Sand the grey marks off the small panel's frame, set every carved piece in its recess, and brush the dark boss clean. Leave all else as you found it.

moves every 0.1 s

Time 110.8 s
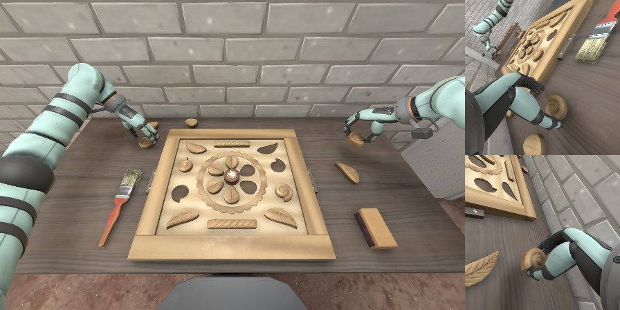C552 R590593338500600500435500576035t513511604i518559605m504558605e628556252 L423606347500600500405500532063t512499605i518423606m503423606e399569285 E500540

L500510499500507500500m500504500
L500509499500505500500t500498500i500503500m500505500
L500506498t500498500m500505500
L500503498i500503500m500505500
Lt500498500i500503500m500505500
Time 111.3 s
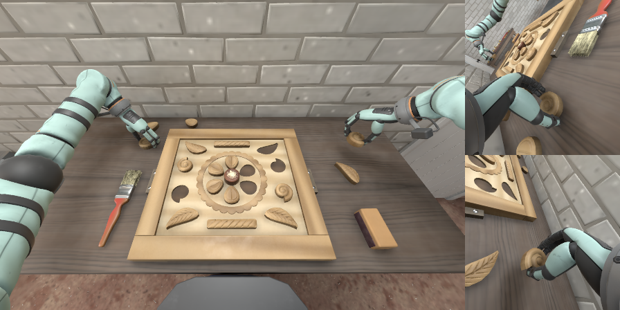C552 R590593338500600500435500576035t513511604i518559605m504558605e628556252 L423610347500600500407500537055t512496605i517427606m504430606e402570286 E500540

Lt500498500m500505500
L499499499i500503500m500506500
Lt500498500i500503500m500506500
Lt500502499i500503499m500501499
Li500504499
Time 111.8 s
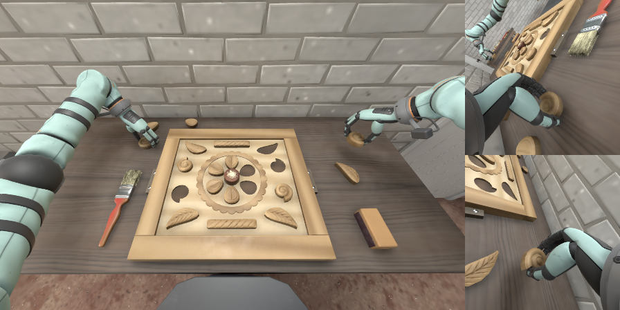C552 R590593338500600500435500576035t513511604i518559605m504558605e628556252 L423610347500600500407500537050t513496605i517432605m504435606e402570286 E500540

Li500505500
L500498498t500501500i500505500
Li500505500
L500495498i500505500
L500491498i500502500
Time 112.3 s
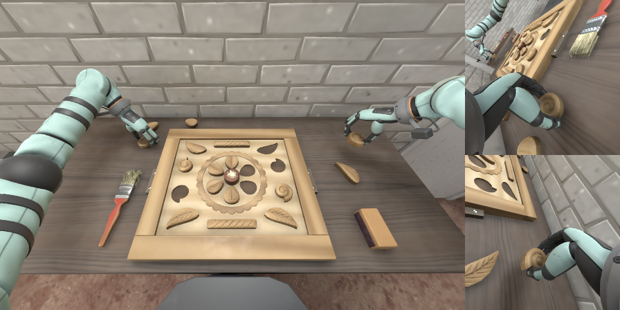C552 R590593338500600500435500576035t513511604i518559605m504558605e628556252 L423609347500600500407500537050t512498604i517438605m504434605e402570286 E500540

L501485498500499500500t501492500i500502500m500501500
L504479497500498500500t501486500i500504499m500503500
L511474496500495500500t501482499i500508498m500504499
Rt502515498i499491498m500493498 L519473494500492500500t500485499
L530476491500487499500t500485499i500512498m500506499
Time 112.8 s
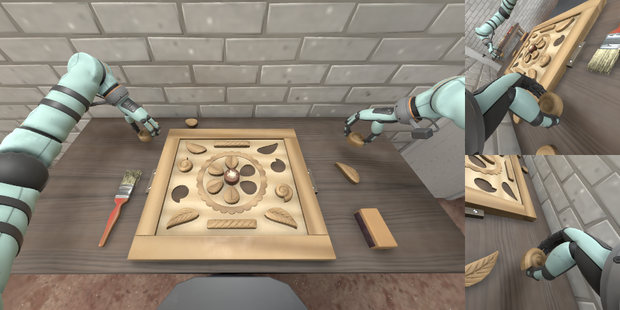C552 R590593338500600500435500576035t513511604i518559605m503558605e628556252 L430597345499600500404499527045t512494604i518437605m503435605e398567285 E500540

L541481489500481499500
L551487487500477500500e498515494
L558492486500474499500t501485499m500505499
L562496485500472499500
L562498484500472499500
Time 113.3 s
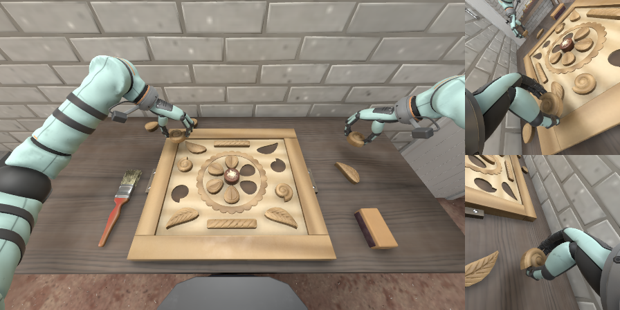C552 R590592338500600500435500576035t514510604i518559605m503558605e628556252 L460592339499600500402498480045t512494604i518438605m503436605e396573282 E500540

L560498485501473499500e517509507
L559498485501474499500e523507511
L556498486500475498500e527503514
L553499487500476498500e531500517
Rt500516498 L552499487501477499500e536497518
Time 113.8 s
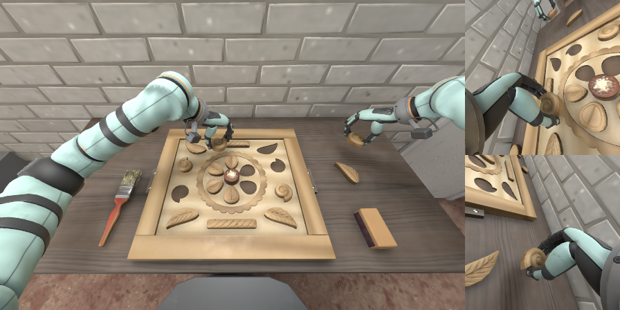C552 R590593338500600500435500576035t514510604i518559605m503558605e628556252 L492593332500600499422499437045t512494604i518438605m503436605e408575289 E500540

L551499487501477500500e541495518
L551500487501477500500
L551501487500477499500
L549503487500478499500
L546505488501479499500
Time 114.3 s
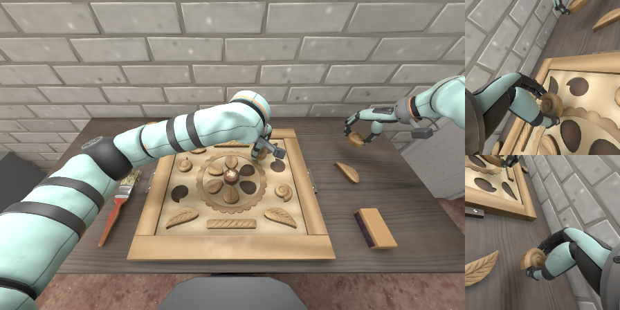C552 R590593338500600500435500576035t514510604i518559605m503558605e628556252 L520594325500600500456499410045t512494604i518438605m503436605e435570297 E500540

L539507490501482499500
Rt499515498 L531508491500486499500
L519508494500490500500
L509507496501495500500
L503505498500498499500
